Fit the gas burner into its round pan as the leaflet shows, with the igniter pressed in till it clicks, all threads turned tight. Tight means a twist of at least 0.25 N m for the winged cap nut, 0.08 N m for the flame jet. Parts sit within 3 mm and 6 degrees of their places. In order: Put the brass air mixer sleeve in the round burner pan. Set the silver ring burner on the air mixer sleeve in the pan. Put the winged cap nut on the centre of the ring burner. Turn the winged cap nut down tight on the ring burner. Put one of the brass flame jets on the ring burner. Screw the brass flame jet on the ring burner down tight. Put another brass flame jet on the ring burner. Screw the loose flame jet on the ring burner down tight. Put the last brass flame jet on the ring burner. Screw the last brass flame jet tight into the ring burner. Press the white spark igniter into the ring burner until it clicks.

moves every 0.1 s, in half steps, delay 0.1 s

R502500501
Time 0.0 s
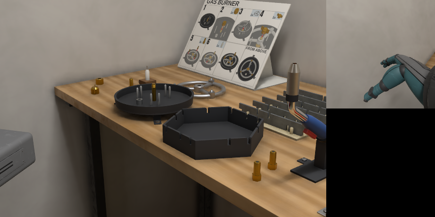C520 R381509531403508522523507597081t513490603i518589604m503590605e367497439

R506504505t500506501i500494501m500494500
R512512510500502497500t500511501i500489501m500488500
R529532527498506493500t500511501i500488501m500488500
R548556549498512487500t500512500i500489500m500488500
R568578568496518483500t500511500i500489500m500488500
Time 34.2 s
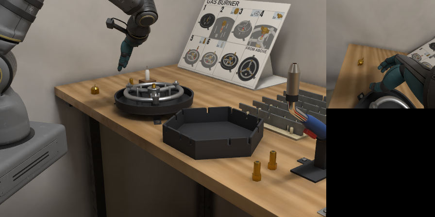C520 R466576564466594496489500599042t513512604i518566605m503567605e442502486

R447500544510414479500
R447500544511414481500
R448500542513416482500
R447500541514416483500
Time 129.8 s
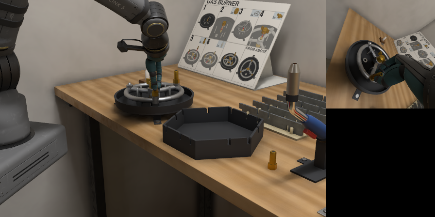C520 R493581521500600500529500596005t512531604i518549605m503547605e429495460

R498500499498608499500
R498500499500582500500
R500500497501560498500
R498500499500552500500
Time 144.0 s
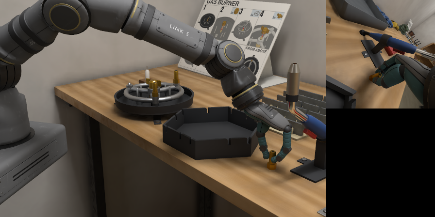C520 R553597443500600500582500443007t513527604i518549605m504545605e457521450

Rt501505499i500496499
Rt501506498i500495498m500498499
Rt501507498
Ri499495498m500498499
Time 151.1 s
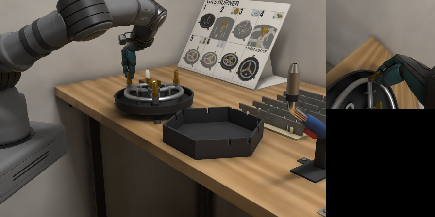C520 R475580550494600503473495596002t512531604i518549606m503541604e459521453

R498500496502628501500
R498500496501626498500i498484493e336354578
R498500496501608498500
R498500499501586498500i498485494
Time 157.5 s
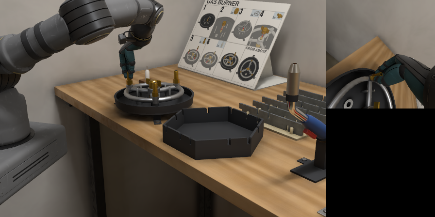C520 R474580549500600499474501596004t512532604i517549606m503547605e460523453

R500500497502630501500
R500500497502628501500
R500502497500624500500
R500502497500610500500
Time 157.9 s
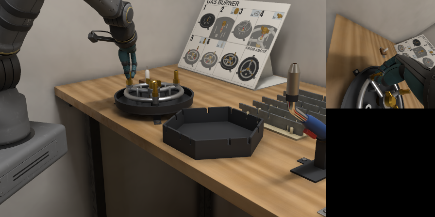C520 R474580550499600499538501592004t512532604i517549606m503547605e436498462

R500502497500600500500
R500500497500592500500
R500500497500594500500
R500500497501596498500
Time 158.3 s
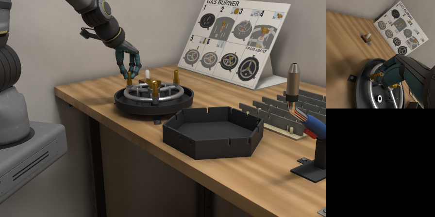C520 R474580550498600499582502557004t512532604i517549606m503548605e417491478

R503500497500606497500
R501500498500616497500
R501500498500624497500e583536550
R501500498498628499500
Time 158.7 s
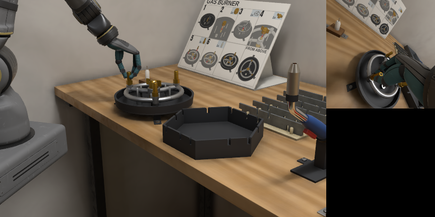C520 R474580550499600501600501495004t512532604i517549606m503547605e426494484

R501500498498630499500
R501500498498630499500
R498500499498620499500e554558569
R498500499497602500500
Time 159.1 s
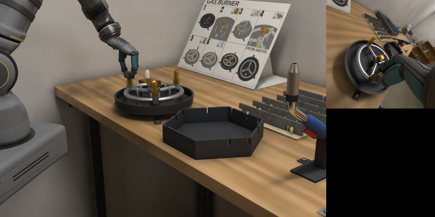C520 R474580550500600501568500427004t512531604i517549606m503546605e438504497

R498500499499576502500t502508498i500493498m501498499
R498500499500546500500t499500500i500499500m500500501
R498500499500524500500t500499500i500501500m500501500
Rt500499500i499502500m500502500
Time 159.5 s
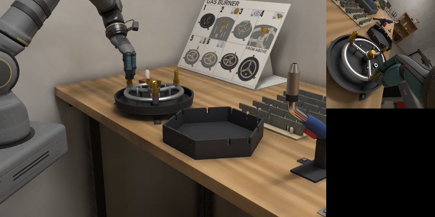C520 R474580550500600500538500407007t512529605i518550607m503547606e442509502

Rt500498499i499502499m500503499
Rt500498500i499502500m500503500
Rt500496500i500504499m500505500
Rt500497500
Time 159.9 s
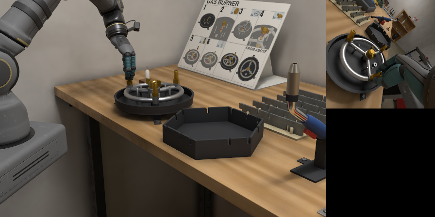C520 R474580550500600500537500407013t512527604i517553606m503551605e442509502

R500498500500488500500i501501499
R500498500500468500500t501500500
R500498500500438500500
R501500498500408500500e469454450
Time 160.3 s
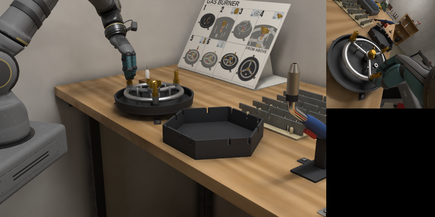C520 R474580550500600500557500418016t513525604i518554605m503553605e440507500

R500500497500386500500
R498498496500378500500
R498498496500374500500e434444423
R500498497500374500500
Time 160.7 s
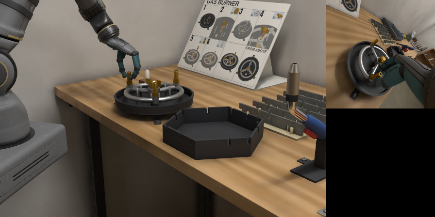C520 R474580550500600500595500468016t513525604i518554605m503553605e432497488

R500500497500376500500
R498500499500380500500
R498500499502386501500
R502500501502398501500e472492471
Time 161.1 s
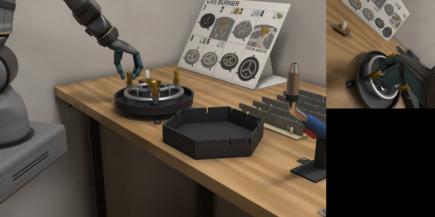C520 R473581549499600499588502547017t513525604i518556605m503553605e419491479

R504500501503408500500i500498500
R506500502501408498500e578518427
R506496502501400498500i500497500
R507492501503388500500e669590363
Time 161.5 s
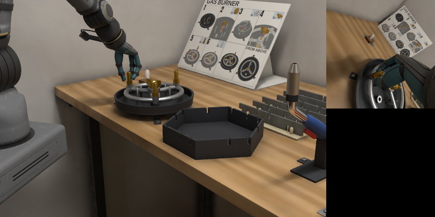C520 R473581549499600498549502587016t513525604i518553605m503553605e428493469

R507492501503380500500i500499500
R507496501503374500500
R504500501503372500500i500501500
R503504500502372501500
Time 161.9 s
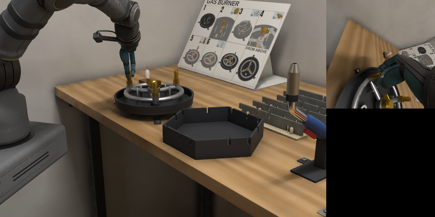C520 R474580549500600500477500597016t513525604i518553606m503553605e456517452

R502504501500374500500
R500504503500374500500t500503500i500495500m500496500
R499502502500372500500t500504500i500494500m500495500
R499502502499378502500t500504500i500494500m500495500
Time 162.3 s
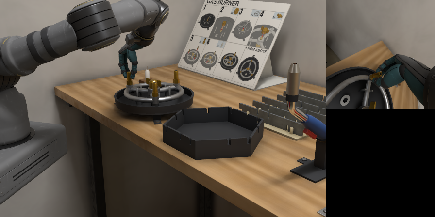C520 R475580550500600500422500562011t513527604i518552606m503550605e468534463

R500500500498392499500t500504500i500500499m500495500e514534604
R500500500498416499500t500504500m500495500
R500500500498446499500t499500500i500496499m501500500
R500500500500476500500t500505498i499491498m501499498
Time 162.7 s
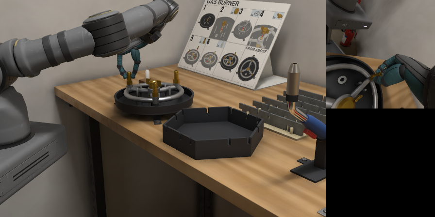C520 R475580550500600500400500510007t513529605i518550606m503547606e469539479

R501500498500512500500t500509497i499490498m501498498
R503500497500546500500t501511496m500497498
R503498497498582499500t501511496
R503498497498608499500t501512495i499490496m500496498e487470395
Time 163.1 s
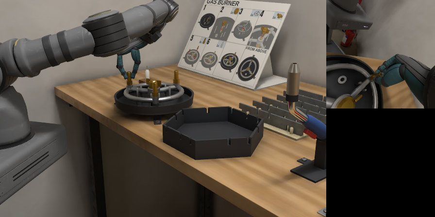C520 R475580550500600500405500531005t513531604i518549606m503548605e469537473

R501498498500624500500t502513495i499489496m500494498
R500498497502628501500t502514495i499488495
R500498497502630501500
R500498497502630501500m501494497
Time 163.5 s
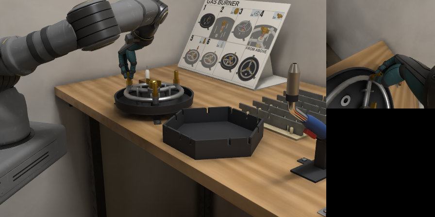C520 R474580549500600499459501591004t513531604i518549606m503548605e463528455

R500500497502628501500t502513495
R500500497502628501500
R498500499502626501500
R498502499500622500500
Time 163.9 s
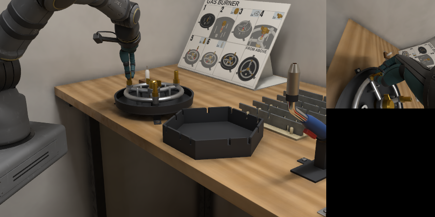C520 R474580549499600499524501597004t513532604i518549606m503548605e443503457

R500504497500612500500
R500502497500602500500e363450612
R498500496501598498500
R500500497501602498500
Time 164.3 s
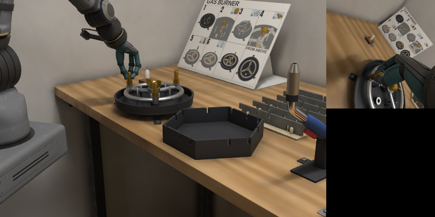C520 R474581550499600499581502559004t513532604i518549606m503548605e419491477

R500498497501608498500
R501500498500618497500
R501500498500624497500
R501500498500628497500
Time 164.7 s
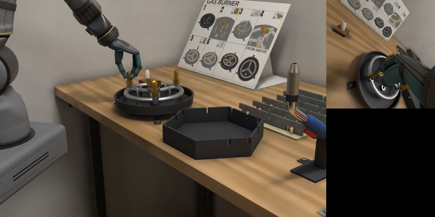C520 R474580550499600500600501494004t513532604i518549606m503548605e425493483

R501500498498628499500
R501500498498628499500e573558575
R500500500498624499500
R500500500498610499500
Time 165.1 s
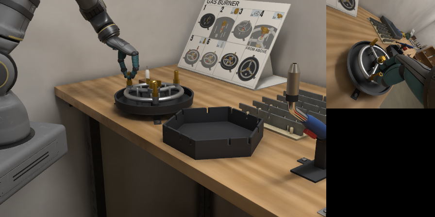C520 R474581550500600501574501433004t513531604i518548605m503547605e438503495

R498500499499590502500t502510497i499491497m500496499
R498500499499560502500t501504499i500497499m500499499
R498500499500534500500t500499500i500501500m500501500
R498500499500514500500i500502500m500502500
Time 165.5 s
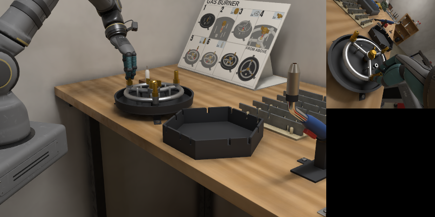C520 R474581550500600500538500408007t513529604i519550606m503548605e442509502

Rt500498500i500502500m500502500
Rt500498500i500502500m500503500
Rt500497500i500502500m500503500
hold
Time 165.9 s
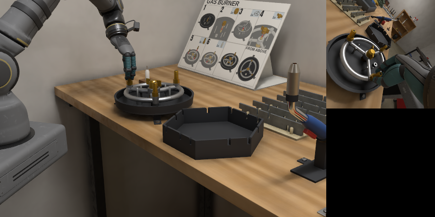C520 R474581550500600500537500407012t513527604i519552606m503551605e442509502

R502498501500496500500t500499500i499502500m500502500
R500498500500478500500m500502500
R500500500500452500500t500499500e490478475
R500500497500416500500
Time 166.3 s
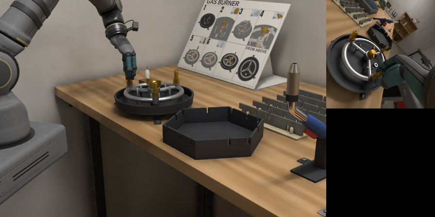C520 R474581550500600500553500415015t513526604i518554606m503553605e441507501

R500498497500388500500i500500499
R500498497500370500500e444436424
R497498497500364500500
R500500497500364500500
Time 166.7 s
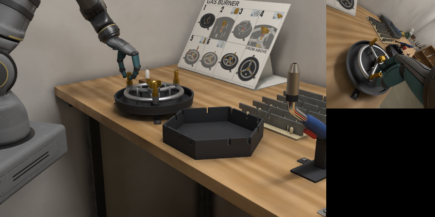C520 R474581550500600500594501465016t513525604i518554605m503554605e433497489

R500500497500366500500
R498500499500376500500
R498500499502388501500
R500500500502398501500e478492468
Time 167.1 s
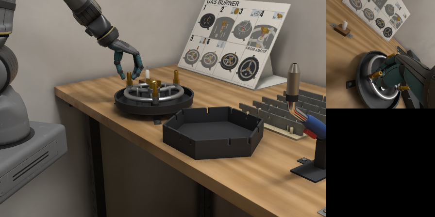C520 R473581549499600499589502546017t513525604i518555605m503554605e419491479

R504500501503404500500i500499500
R507498501504406498500i500498500
R506494502504400498500i500497500
R506492502503386500500e659586372
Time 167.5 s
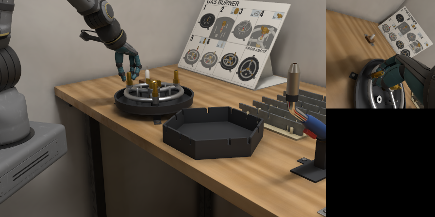C520 R473581549499600499555501583016t513525604i518554605m503554605e428493468

R507492501503374500500e671630383
R506498502502366501500i499500500e661656422
R503500503502362501500
R502502501500360500500
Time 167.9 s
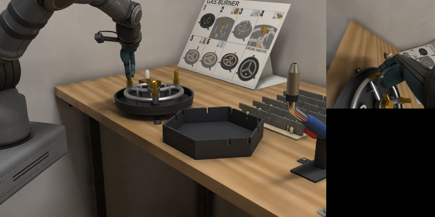C520 R474580549500600499481501598016t513525604i517553605m503554605e456517453

R502504501500362500500t500503500i500496500m500496500
R500504500500362500500t500504500i501495500m500495500
R499504502500368500500i501499500m500495500
R500502500500386500500t499504500i500501500m500495500
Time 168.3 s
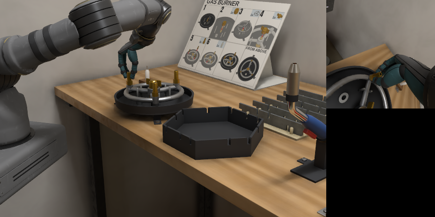C520 R475581550500600500411500545009t513529604i518551606m503549605e468534467

R500500500500412500500m500495500
R500500500500444500500t500501500i500497500m500499500e503518555
R500500500498478499500t500506498i500493498m501499499
R501500498498516499500t501512495i499489496m501497497
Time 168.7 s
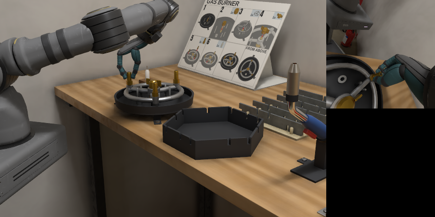C520 R475581550500600500401500515006t513530604i518550605m503547605e469537478

R503498497498556499500t500511496i499492497
R501498496500594500500t500510496
R501498496500620500500t501510496i500492497m500496498e478460387
R500498497502634501500t502512496i500491497m500495498
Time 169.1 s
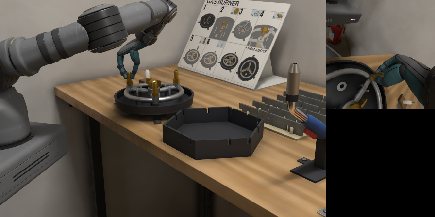C520 R475581549501600499424501565005t512532603i518550605m503548605e467533465

R500498497502638501500i499490496m500494497
R498498499502638501500t503512496m500494498
R498498499502638501500
R498498499502636501500
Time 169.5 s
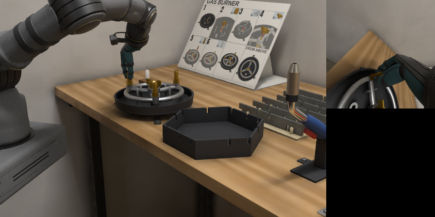C520 R474581549500600499495501600004t513532604i518550605m503547605e455516453

R498498499502630501500e345354571
R498500499503614500500
R498502499500598500500
R498502499500588500500
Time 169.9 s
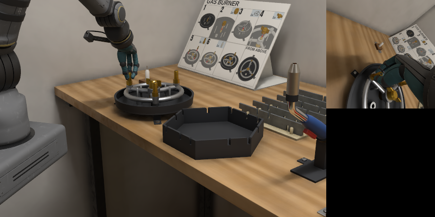C520 R474581550499600499558501582004t513532604i518550605m503547605e429494468

R498500499500586500500
R498498499501588498500
R498498499501588498500
R500498500501600498500
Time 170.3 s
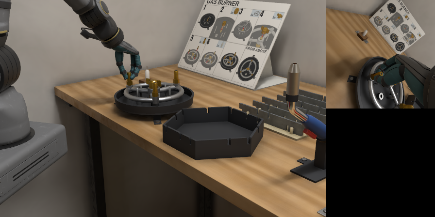C520 R473581550499600499587501549004t513533604i518551605m503547605e418491479

R502498501500616497500
R502498501500632497500
R502498501500638497500
R503500500498638499500t502513495i499487496
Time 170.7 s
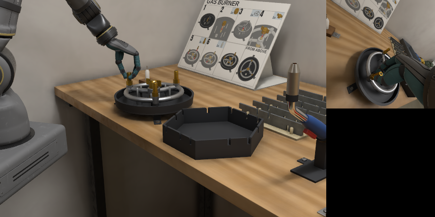C520 R474581550499600501595501468004t513532604i518550605m503546605e429496487

R503500500498636499500e572564579
R501500498497624500500
R501500498497606500500t502512495i499490496
R501500498497574500500t501506498i500495498m500498499
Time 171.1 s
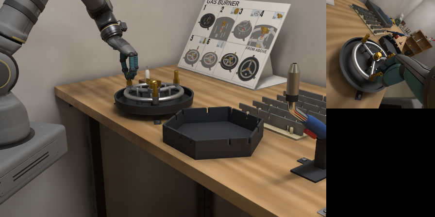C520 R474581550500600500550501413004t513531604i518549605m503545605e439506499

R500500500498546499500t500501500i500501500m500501500
Rt500499500m500502500
R500498500500508500500t500499500i500502500m500502500
Rt500498500i500502500m500502500
